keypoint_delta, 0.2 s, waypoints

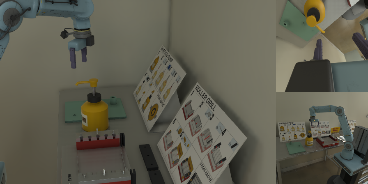R -209 451 1370, 0 100 0, -34 0 -94, 72. Base. Camera 784, 0 39 92, 100 -1 0

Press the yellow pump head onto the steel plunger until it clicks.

done
